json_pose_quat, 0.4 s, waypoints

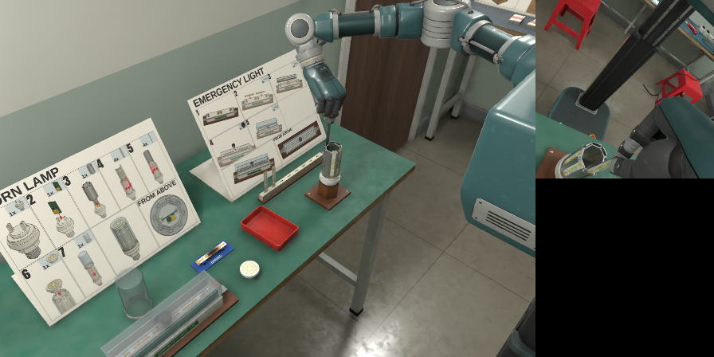R 522 -115 249, -2 0 -100, -99 17 2, 0, tips 15 40 125, 17 52 126, 7 45 65, -10 43 57, -22 42 52. Base. Camera -30 674 874, 53 -54 -66, -72 -70 0
{"arm": {"position": [0.522, -0.115, 0.249], "rotation": [0.007, 0.646, -0.763, -0.007], "gripper": 0.000, "thumb": [0.015, 0.040, 0.125], "index": [0.017, 0.052, 0.126], "middle": [0.007, 0.045, 0.065], "ring": [-0.010, 0.043, 0.057], "little": [-0.022, 0.042, 0.052]}, "base": [0.000, 0.000, 0.000]}

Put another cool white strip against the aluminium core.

{"arm": {"position": [0.522, -0.116, 0.209], "rotation": [0.003, 0.646, -0.763, -0.013], "thumb": [0.017, 0.052, 0.122], "index": [0.018, 0.046, 0.124], "little": [-0.021, 0.042, 0.052]}}
